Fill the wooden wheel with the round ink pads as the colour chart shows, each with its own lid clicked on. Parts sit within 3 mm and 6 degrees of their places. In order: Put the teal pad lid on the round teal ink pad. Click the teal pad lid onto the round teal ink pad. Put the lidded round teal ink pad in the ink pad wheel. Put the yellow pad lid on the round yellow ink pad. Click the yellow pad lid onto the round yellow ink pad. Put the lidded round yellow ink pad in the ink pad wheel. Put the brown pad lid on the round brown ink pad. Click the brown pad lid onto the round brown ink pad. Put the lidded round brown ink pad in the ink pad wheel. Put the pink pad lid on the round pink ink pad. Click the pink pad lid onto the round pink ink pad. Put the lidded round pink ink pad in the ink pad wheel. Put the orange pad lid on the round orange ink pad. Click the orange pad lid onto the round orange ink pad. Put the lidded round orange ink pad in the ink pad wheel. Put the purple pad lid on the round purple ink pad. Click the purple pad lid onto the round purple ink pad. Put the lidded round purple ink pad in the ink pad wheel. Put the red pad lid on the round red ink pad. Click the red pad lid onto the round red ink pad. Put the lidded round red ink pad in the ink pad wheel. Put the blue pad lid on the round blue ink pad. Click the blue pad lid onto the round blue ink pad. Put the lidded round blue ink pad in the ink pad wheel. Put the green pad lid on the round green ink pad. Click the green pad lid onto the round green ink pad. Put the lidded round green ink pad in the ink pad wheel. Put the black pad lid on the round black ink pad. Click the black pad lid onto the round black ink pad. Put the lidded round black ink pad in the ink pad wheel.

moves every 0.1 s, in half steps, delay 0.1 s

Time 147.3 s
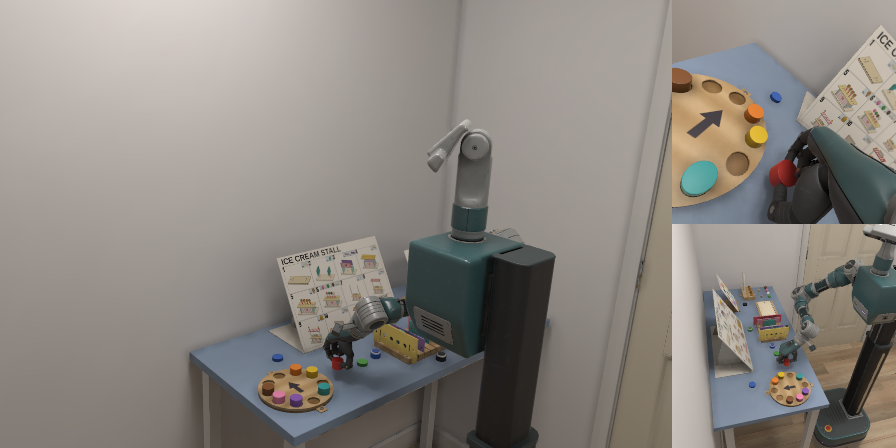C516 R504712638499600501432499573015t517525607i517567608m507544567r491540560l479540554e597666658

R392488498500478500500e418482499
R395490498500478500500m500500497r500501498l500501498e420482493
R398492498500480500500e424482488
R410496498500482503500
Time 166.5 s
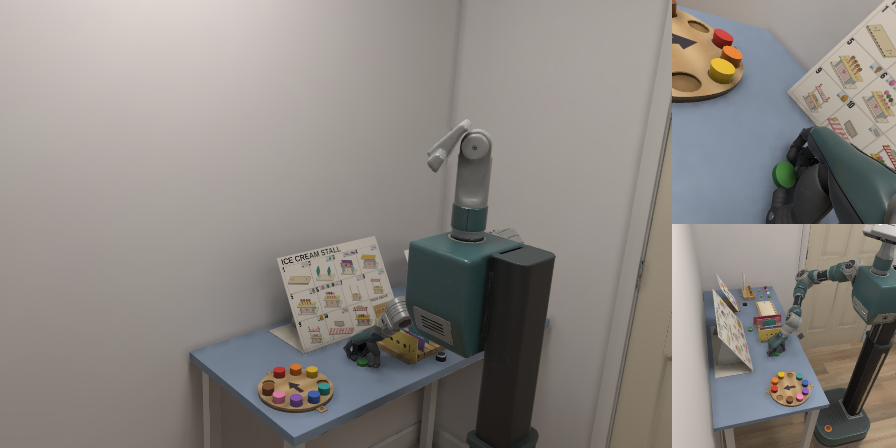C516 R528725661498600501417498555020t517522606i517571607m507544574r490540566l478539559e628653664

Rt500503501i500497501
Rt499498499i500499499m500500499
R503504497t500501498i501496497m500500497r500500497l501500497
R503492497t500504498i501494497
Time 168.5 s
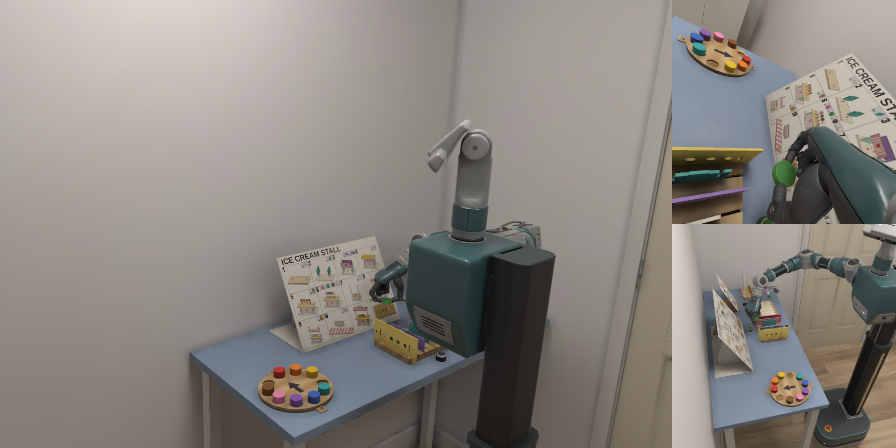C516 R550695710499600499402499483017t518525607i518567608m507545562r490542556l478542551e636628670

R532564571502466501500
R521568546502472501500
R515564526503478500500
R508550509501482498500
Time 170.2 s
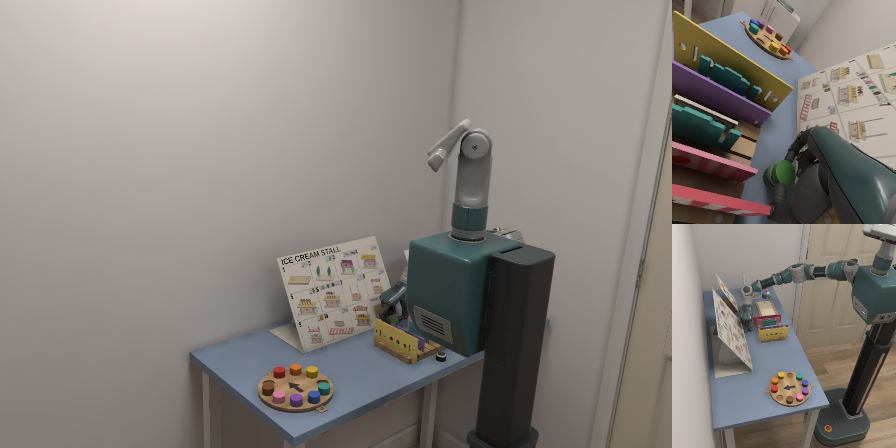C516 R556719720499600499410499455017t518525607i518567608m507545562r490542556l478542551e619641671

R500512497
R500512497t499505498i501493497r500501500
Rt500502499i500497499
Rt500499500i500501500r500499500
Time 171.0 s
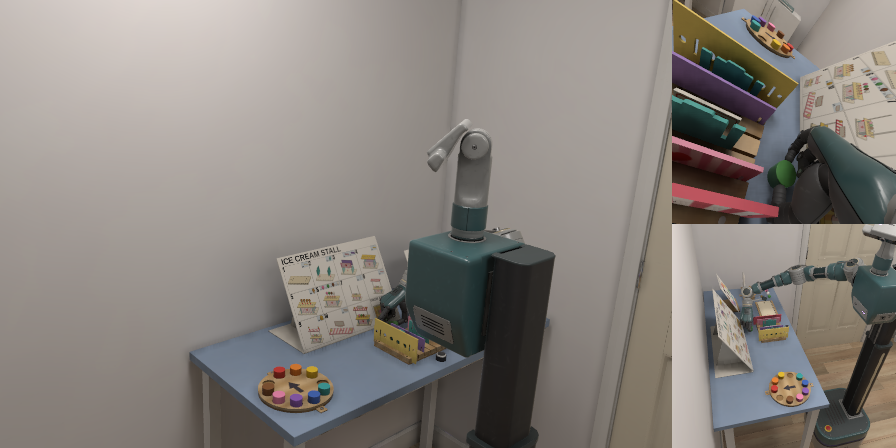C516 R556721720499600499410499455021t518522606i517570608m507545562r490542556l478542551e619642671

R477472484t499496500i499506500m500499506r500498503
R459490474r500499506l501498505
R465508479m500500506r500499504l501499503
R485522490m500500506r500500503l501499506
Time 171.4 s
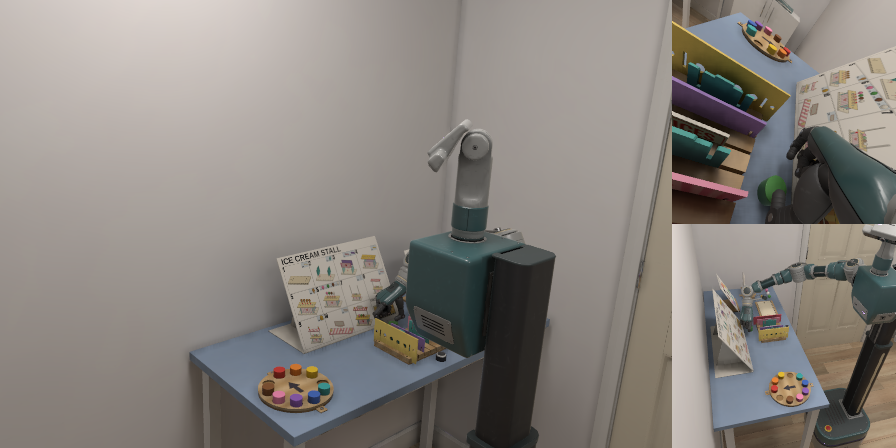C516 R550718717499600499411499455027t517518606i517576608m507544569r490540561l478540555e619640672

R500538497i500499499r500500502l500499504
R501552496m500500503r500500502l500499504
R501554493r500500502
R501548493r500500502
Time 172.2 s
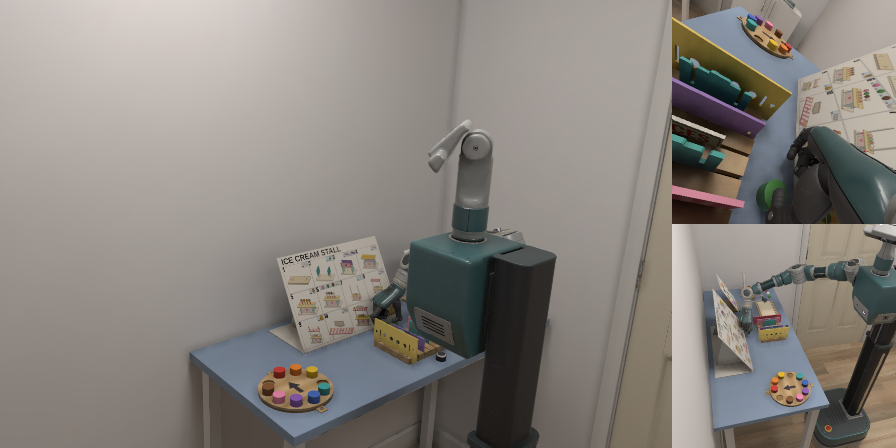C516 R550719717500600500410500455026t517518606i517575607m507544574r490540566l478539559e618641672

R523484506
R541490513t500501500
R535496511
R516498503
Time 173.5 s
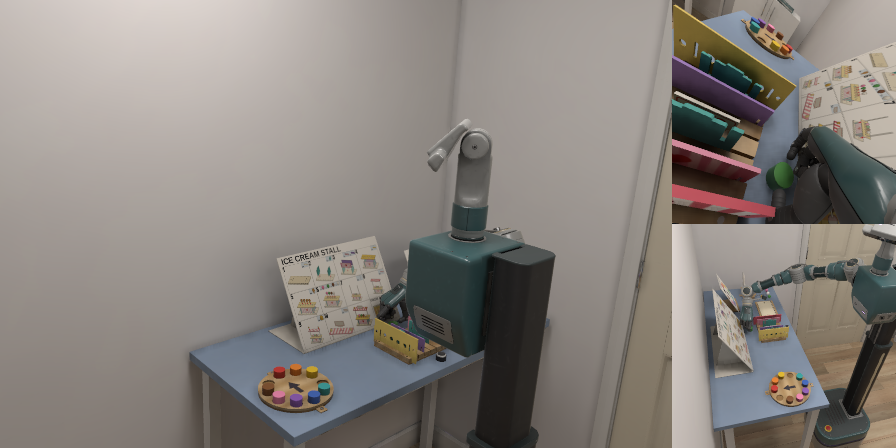C516 R556721720499600499410499455026t517518606i517575607m507544574r490540566l478539559e618642671

Rt501511500i501489501
Rt501510500i501489501
Rt500501500i500500499
Rt499498498i500498497m500500499r500500499l501500499
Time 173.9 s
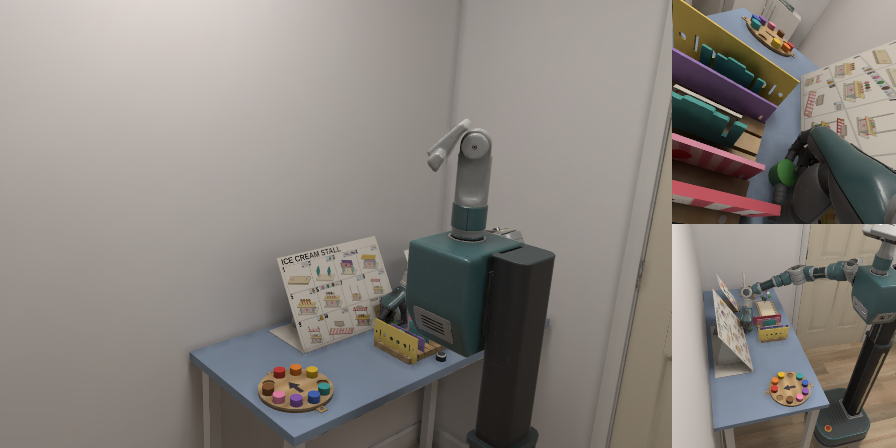C516 R556722720499600499410499455016t517525607i517568609m507544574r490540566l478539559e617643671

Rt499501497i501495496m500500497r500500497l501500497
R498486496t500504498i501493497
R497470495m500500497r500500497l501500497
R489452488500504500500t501507498i501492498m500500497r500500497l501500497
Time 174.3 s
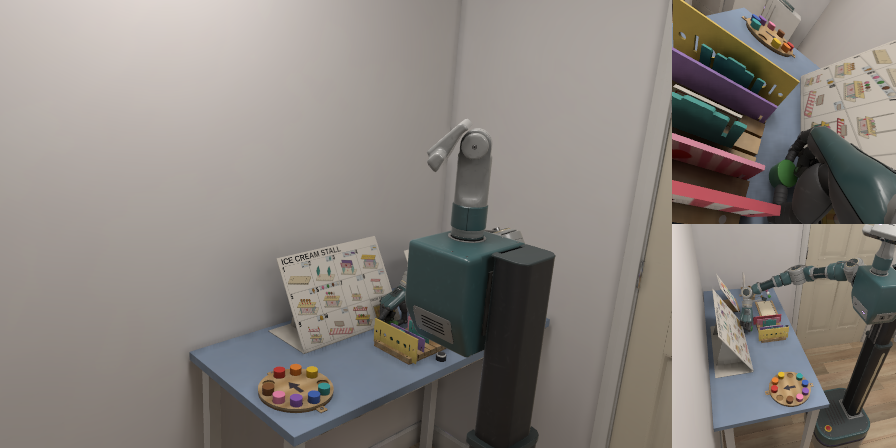C516 R556722720499600499410499455016t517524606i517567607m507544571r490540564l479539557e617642671

R474442481500508500500m500500497r500500497e527472505
R447440466500510500500m500500497r500500497l500500498e520468507
R425450453500512500500t500506498i501491497m500500497r500500497l500500498
R410466443500514500500
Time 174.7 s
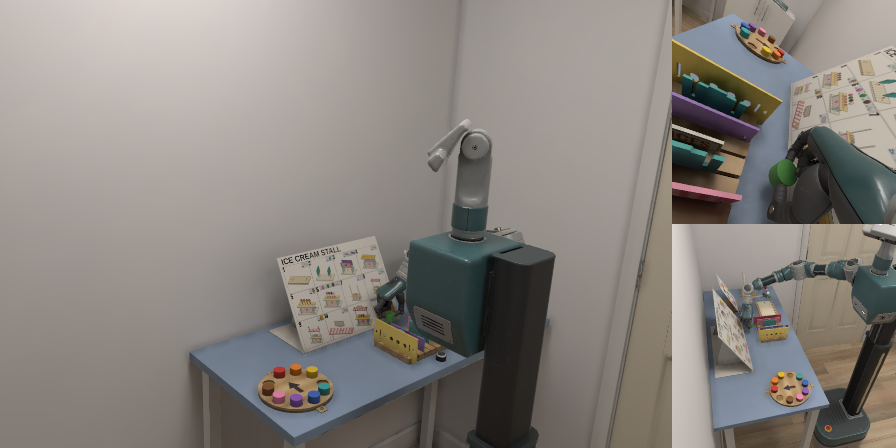C516 R549710716499600500408499460016t517525606i517567607m507544567r491540560l479539554e623636672

R405478442500514500500m500500497r499501498l500501498
R403490438500514500500
R405494436500514500500e462498508
R409498432500514500500m500501498r500501499l500501499e464494506
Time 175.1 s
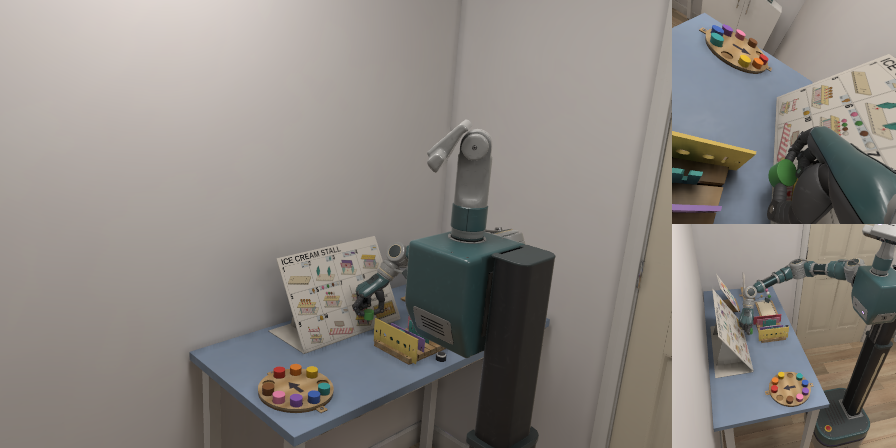C516 R529706704499600500405499470016t517525606i517567608m507544564r490540557l479540552e618635674

R415498424500514500500e464494506
R424500416500514500500
R433500408502516501500r500502499l500501500
R444500401502516501500
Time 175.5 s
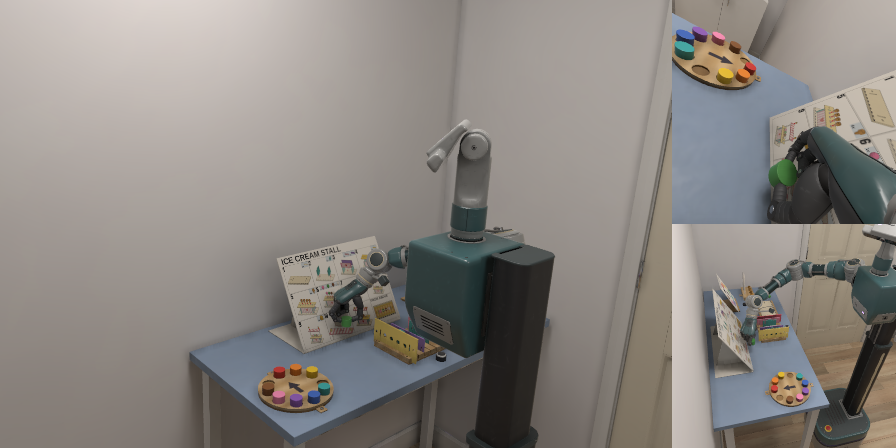C516 R512706689499600500402499479016t517525606i517567608m507545562r490541557l478541551e611634675

R455498395500514500500
R466498391500514500500
R476500389500516500500
R483500387500516500500
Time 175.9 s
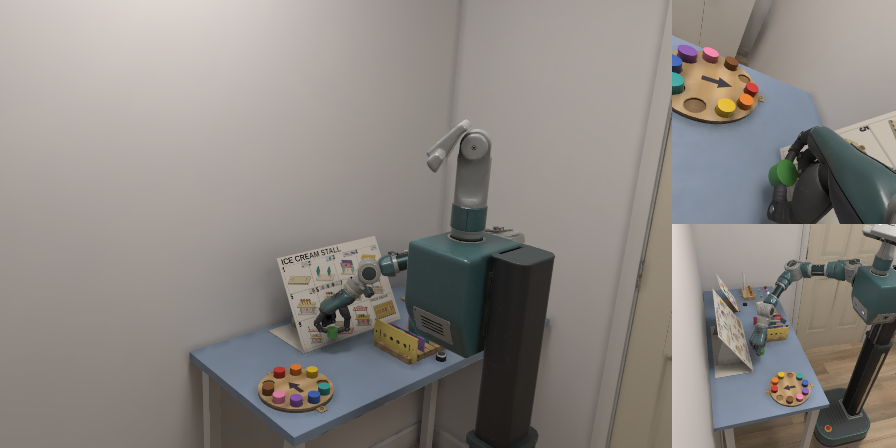C516 R504706671499600500401499487016t517525606i517567608m507545562r490543556l478542551e608633675

R488502386500514500500
R491506389500514500500
R490508393500514500500e470540486
R492512410500512500500
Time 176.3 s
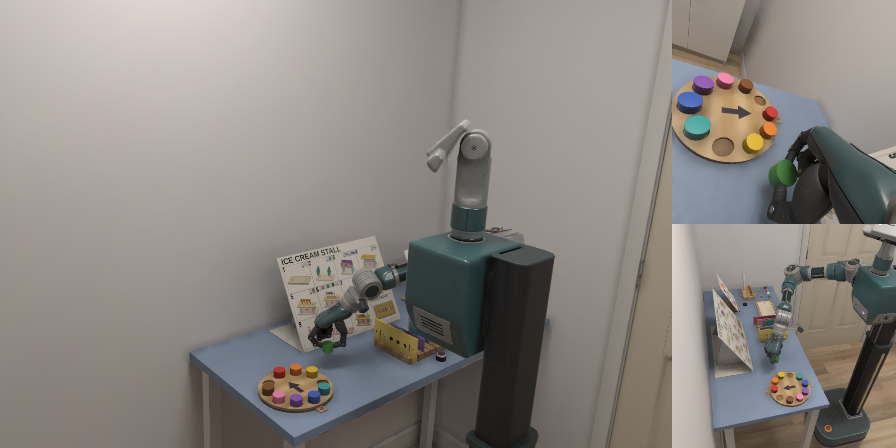C516 R502707648499600500400499497016t517525606i517567608m507545562r490543556l478542551e604639673

R493516427500510500500
R497520453500508500500
R497520472
R500512487501502498500
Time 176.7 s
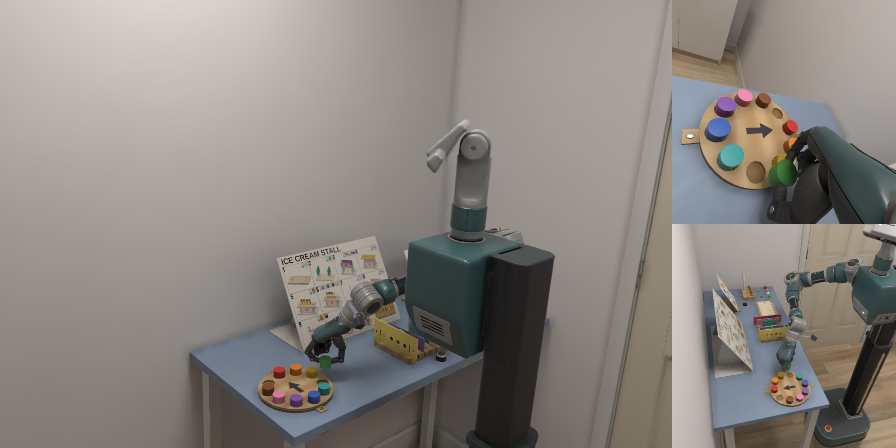C516 R500710633499600500400499505016t517525606i517567608m507545562r490543556l478542551e599647670

hold
hold
hold
R495506488
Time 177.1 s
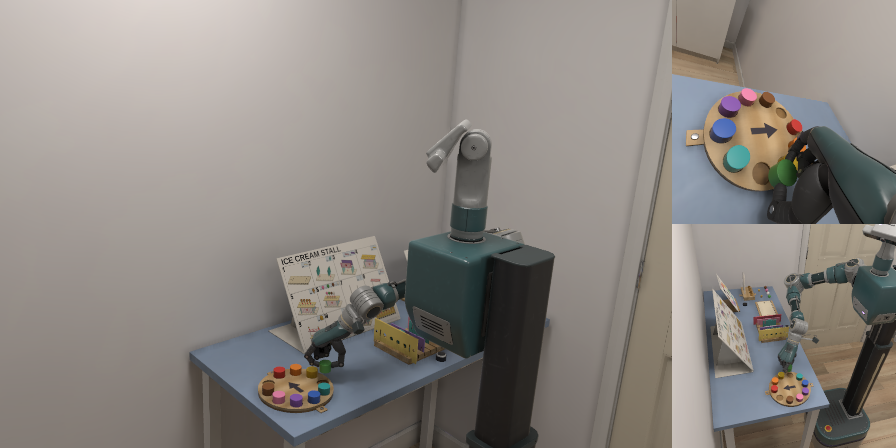C516 R501711632499600500400499506016t517525606i517567608m507545562r490543556l478542551e598648669

R491514480499500502500
R492522478
R496526486
R499526492
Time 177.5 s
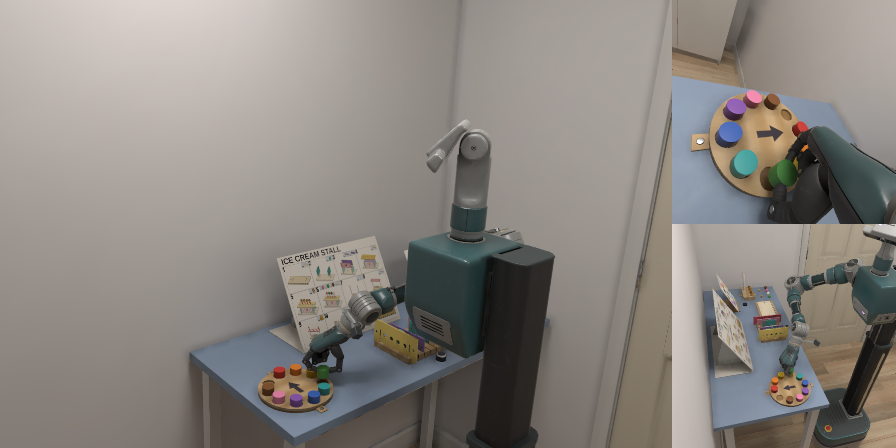C516 R499715628499600500400499506016t517525606i517567608m507545562r490543556l478542551e597651668

R501524496
R501520498
R501518498
R500512497
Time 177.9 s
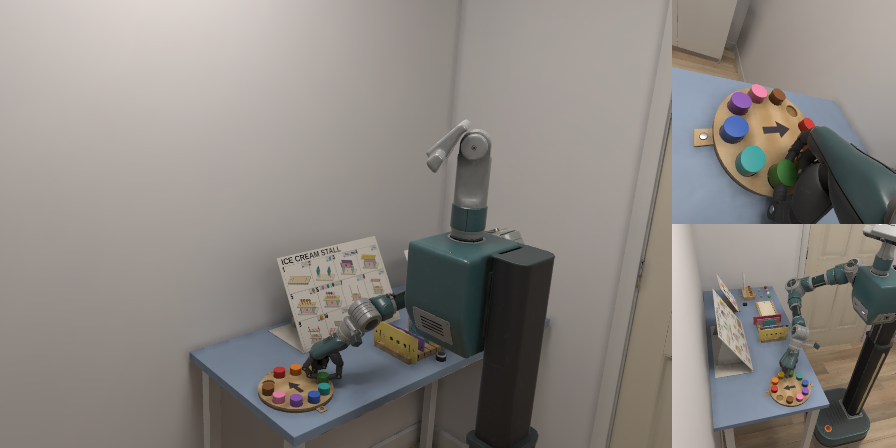C516 R499719628499600500400499506016t517525606i517567608m507545562r490543556l478542551e597654666

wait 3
Rt500503499i501495499
R500498497t500499500i500499500
Ri500501500
R500496497t500498500i500501500
R501484498t500498500i500502500
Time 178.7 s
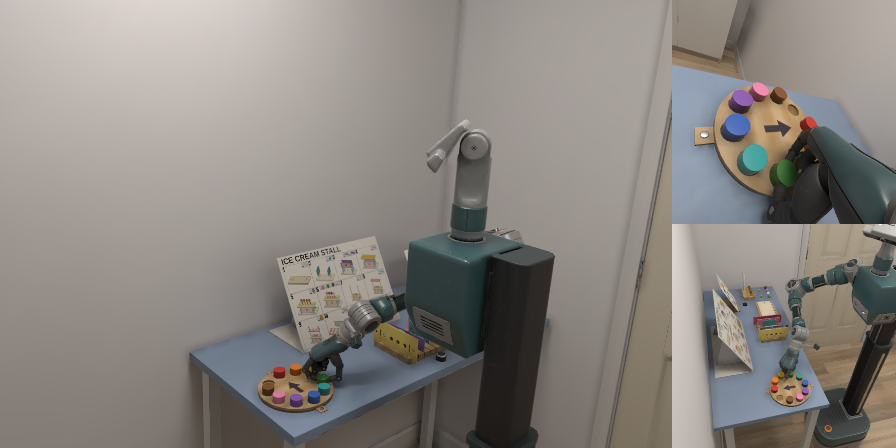C516 R499720628499600500400499506018t517524607i517569608m507545562r490543556l478542551e597654666

R502468501502504501500t500497500i500503500
R505448507500510500500t499494499i499507499m500499504r500500503l501498502e505478512
R511434515500520500500t499496499m500498507r500499504l501497503e510472516
R523422535500528500500t499498500i499503500m500499508r500496505l500498505
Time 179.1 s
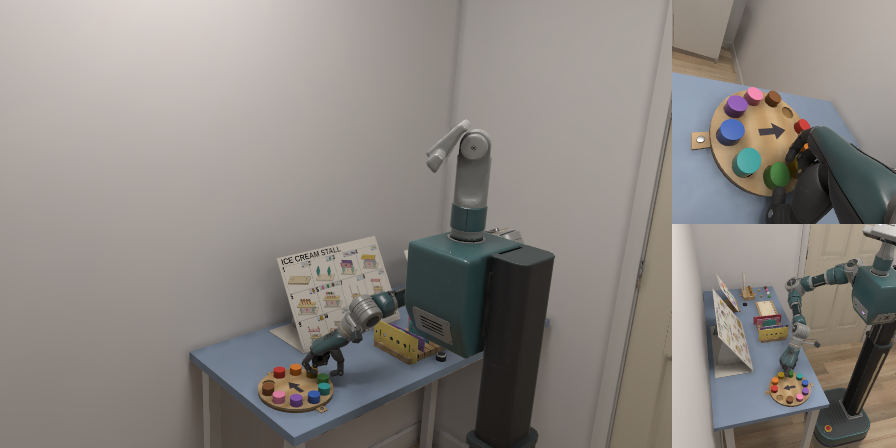C516 R500713629498600500401498510025t517519606i517574608m507544565r490543558l479541552e598651668

R538422555498532499500m500500506r500498505
R549430575497534500500m500500505r500500504l500500503
R557448584497536500500r500501503
R561466592500536500500r500500502l501500502
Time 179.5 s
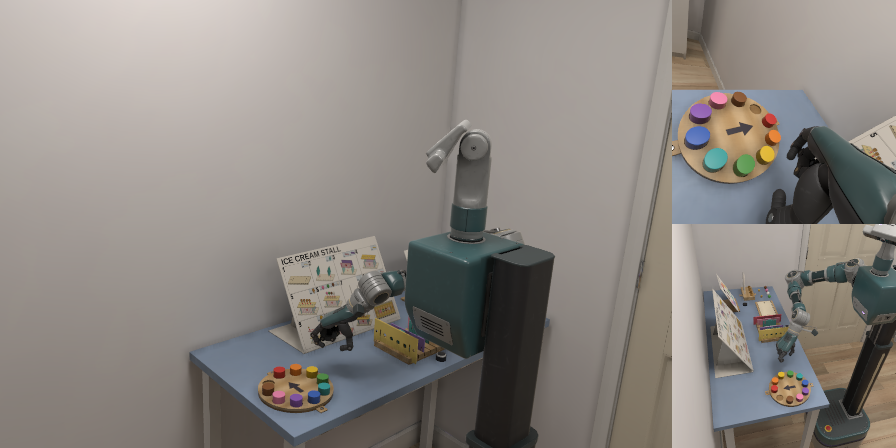C516 R508698642498600499406498533026t516518607i516575608m507543573r490541563l478539557e610643672

R561478595500536500500r500500502e578464503
R563488597500536500500l500500502e577464499
R564492595499536502500r500500501
R567496595497536500500l500500501
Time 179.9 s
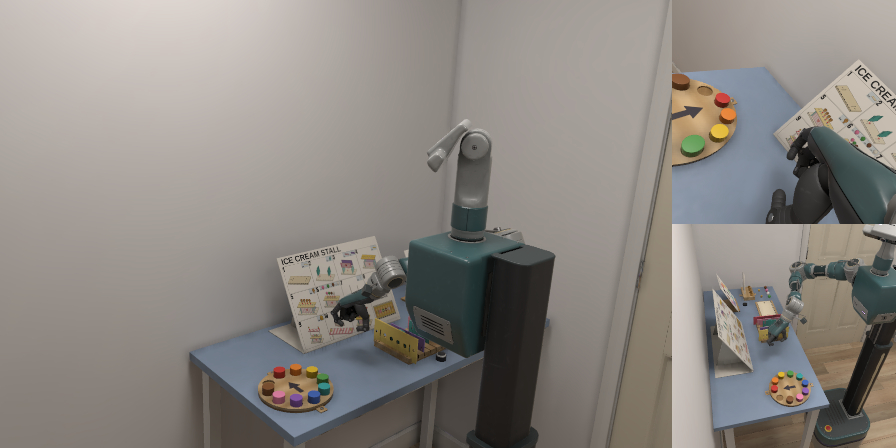C516 R521694662497600499417498556026t516518607i516575608m507543574r490541566l479539559e626637671

R567498595500536500500
R567500595500536500500
R569500592500536500500
R572498591499536502500
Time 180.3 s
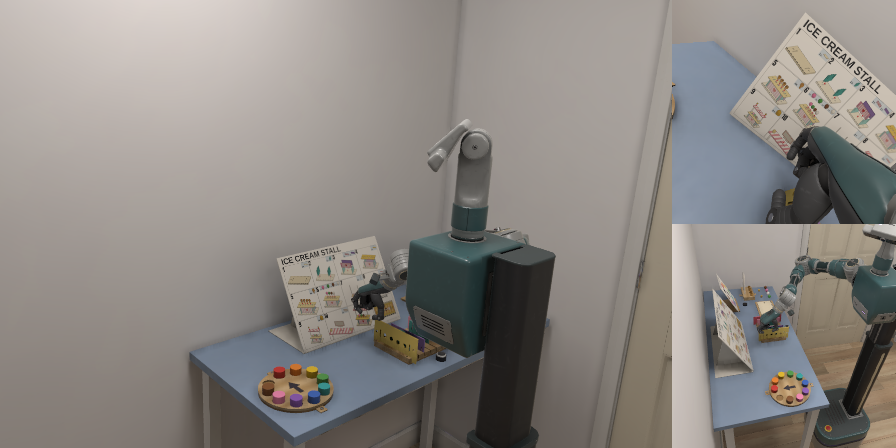C516 R535694682496600498434499575026t516518607i516575608m507543574r490540566l479539560e638633668

R573498590500536503500e546470486
R576500590500536500500
R578498588500536500500
R579498584499536502500
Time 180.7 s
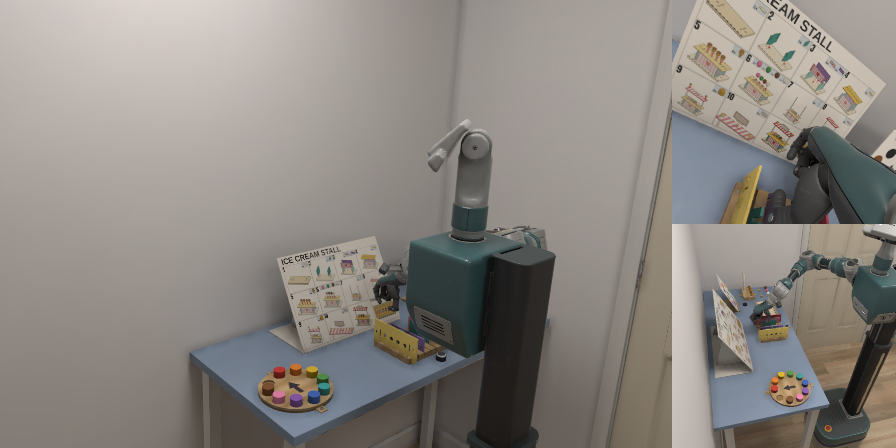C516 R548694699494600498452499588026t516518607i516575608m507543574r490540566l479539560e645628666

R580498582500536503500
R583498582502534501500
R583498582502534501500
R585498579500536500500
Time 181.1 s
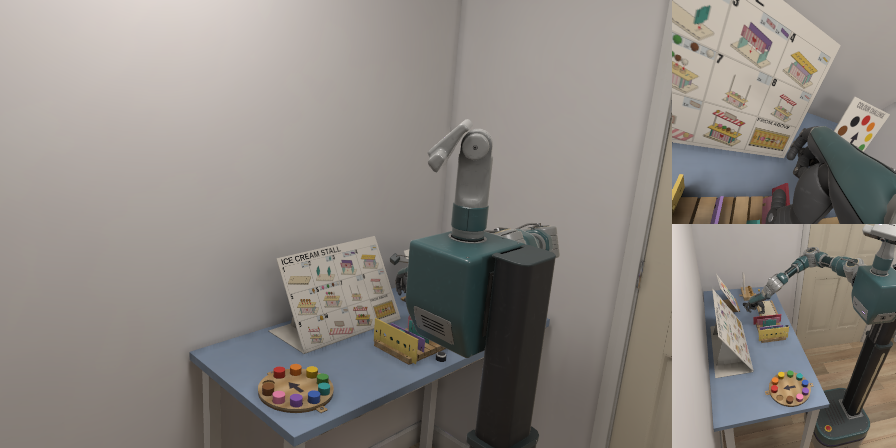C516 R567694719492600499478499598026t516518607i516575608m507543574r490540566l479539560e652625663

R587498577502536501500
R589498574502536501500
R589502574502536501500
R589506574502536501500e499494502
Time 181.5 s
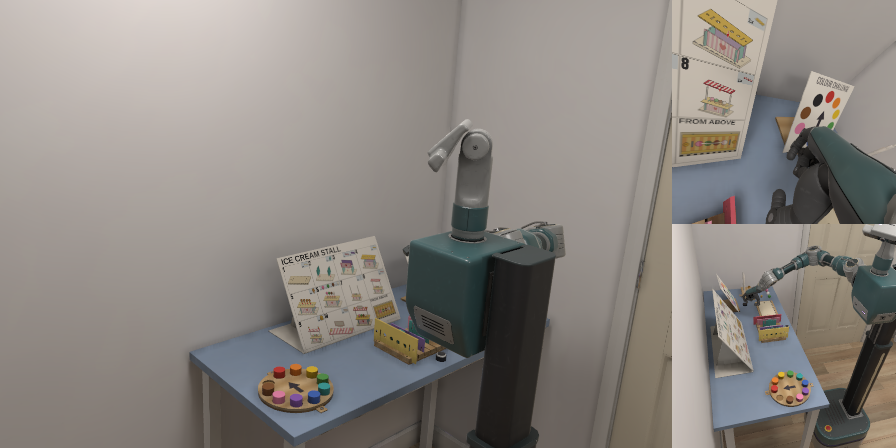C516 R584694735491600501503499600026t516518607i516575608m507543574r490540566l479539560e654624661

R588514573502536501500
R586522572502536501500
R581536568502536501500
R574552561502536501500
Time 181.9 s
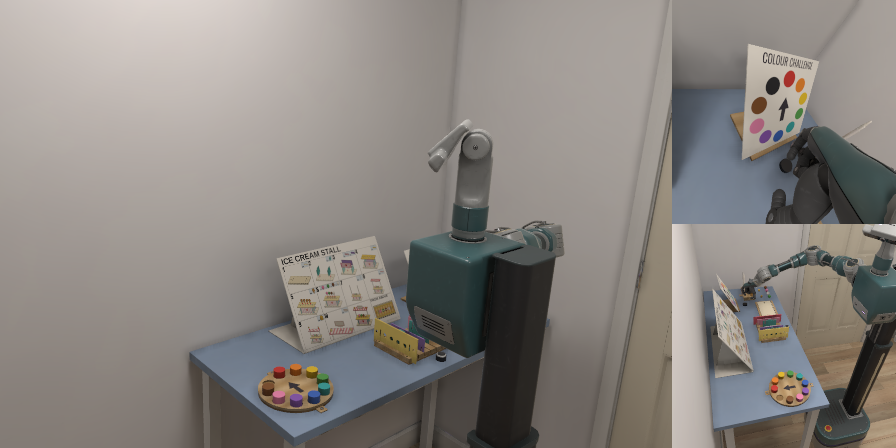C516 R602698751491600503528500596026t516518607i516575608m507543574r490540566l479539560e651626663

R563566553502534501500
R541572535503528500500
R524566518503524500500
R509550505503518500500
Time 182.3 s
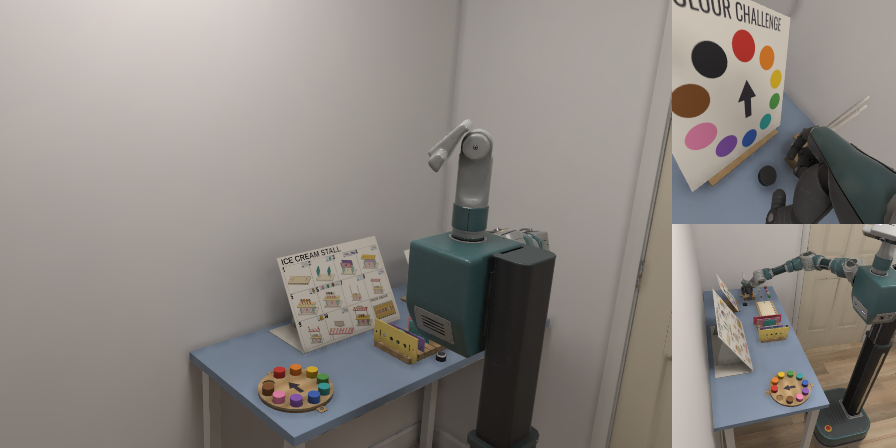C516 R613710761491599505547500588026t516518607i516575608m507543574r490540566l479539560e644632666

R503534500503512500500
R498518496
hold
R500498497500500500500
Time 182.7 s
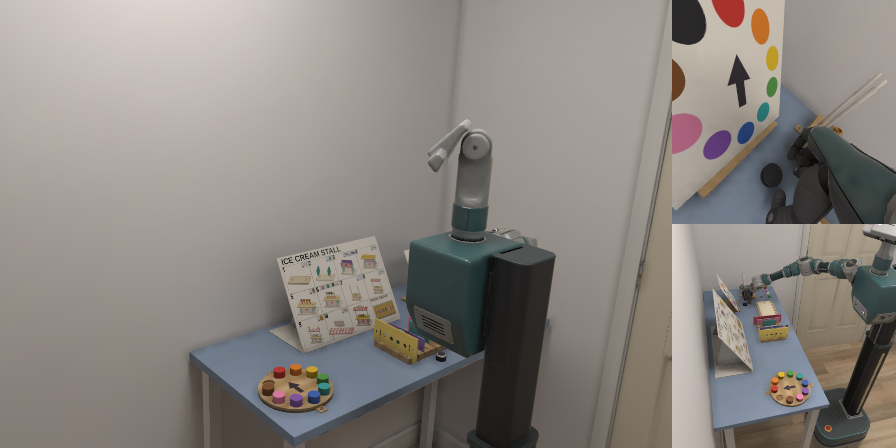C516 R615718762491599507555499584026t516518607i516575608m507543574r490540566l479539560e639636667

hold
hold
hold
hold
R498496496
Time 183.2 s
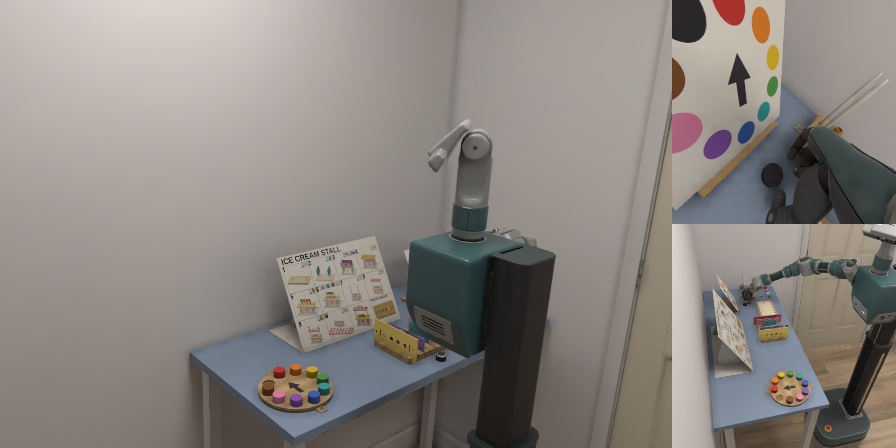C516 R615718762491599507555499584026t516518607i516575608m507543574r490540566l479539560e639637667

R498494496
hold
hold
R500498497
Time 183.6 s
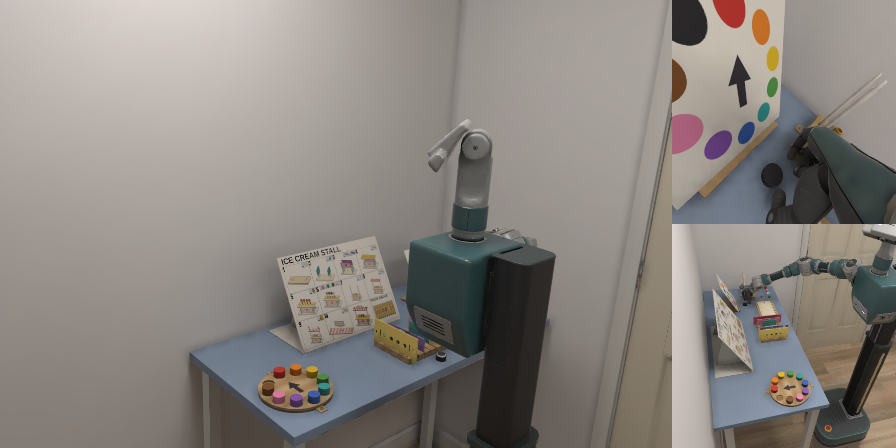C516 R615718762491599507555499584026t516518607i516575608m507543574r490540566l479539560e639636667

hold
R497504500
R493516505
R492528506
R493530505
R499526502
